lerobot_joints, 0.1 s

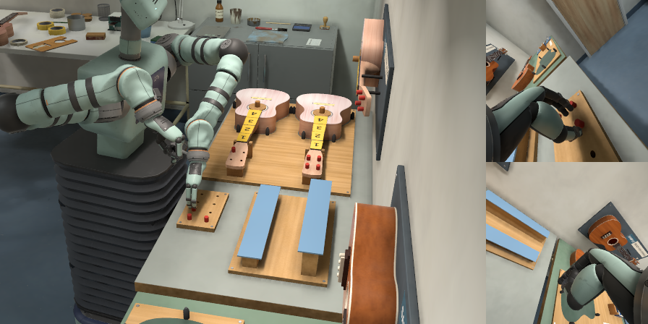R joints 108 124 -78 125 118 -88 67, 381 -434 287, 0 1 -100, 97 -25 0, 0, tips 17 37 67, 15 39 104, 5 37 62. L joints 119 6 -106 93 73 -30 71, 337 -225 37, 0 0 -100, -30 96 0, 30, tips 13 -18 105, 20 -60 106, 6 -60 105. Torso joints 235. Base. Camera 893 -1484 934, -27 83 -49, 95 32 2
{"right_j1.pos": 107.7, "right_j2.pos": 124.4, "right_j3.pos": -78.3, "right_j4.pos": 125.3, "right_j5.pos": 118.1, "right_j6.pos": -87.8, "right_j7.pos": 67.4, "right_grip.pos": 0, "right_thumb_x.pos": 17.3, "right_thumb_y.pos": 37.1, "right_thumb_z.pos": 67.3, "right_index_x.pos": 14.9, "right_index_y.pos": 38.7, "right_index_z.pos": 104.1, "right_middle_x.pos": 5.1, "right_middle_y.pos": 36.6, "right_middle_z.pos": 62.4, "left_j1.pos": 118.6, "left_j2.pos": 5.6, "left_j3.pos": -105.5, "left_j4.pos": 93.0, "left_j5.pos": 72.8, "left_j6.pos": -30.4, "left_j7.pos": 70.7, "left_grip.pos": 37, "left_thumb_x.pos": 12.5, "left_thumb_y.pos": -18.2, "left_thumb_z.pos": 104.8, "left_index_x.pos": 19.8, "left_index_y.pos": -60.5, "left_index_z.pos": 105.9, "left_middle_x.pos": 5.6, "left_middle_y.pos": -60.3, "left_middle_z.pos": 105.4, "t1.pos": 235.3, "forward.pos": 0.0, "left.pos": 0.0, "turn_left.pos": 0.0}

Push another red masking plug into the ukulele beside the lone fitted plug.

{"right_j1.pos": 107.7, "right_j2.pos": 124.4, "right_j3.pos": -78.3, "right_j4.pos": 125.3, "right_j5.pos": 118.0, "right_j6.pos": -87.8, "right_j7.pos": 67.4, "right_grip.pos": 0, "right_thumb_x.pos": 17.3, "right_thumb_y.pos": 37.2, "right_thumb_z.pos": 67.0, "right_index_x.pos": 14.6, "right_index_y.pos": 40.4, "right_index_z.pos": 105.3, "right_middle_x.pos": 5.2, "right_middle_y.pos": 37.0, "right_middle_z.pos": 62.2, "left_j1.pos": 118.5, "left_j2.pos": 5.6, "left_j3.pos": -105.6, "left_j4.pos": 92.8, "left_j5.pos": 72.9, "left_j6.pos": -30.4, "left_j7.pos": 70.6, "left_grip.pos": 29, "left_thumb_x.pos": 12.5, "left_thumb_y.pos": -23.2, "left_thumb_z.pos": 104.8, "left_index_x.pos": 19.8, "left_index_y.pos": -55.4, "left_index_z.pos": 105.9, "left_middle_x.pos": 5.6, "left_middle_y.pos": -57.3, "left_middle_z.pos": 105.4, "t1.pos": 235.2, "forward.pos": 0.0, "left.pos": 0.2, "turn_left.pos": 0.0}
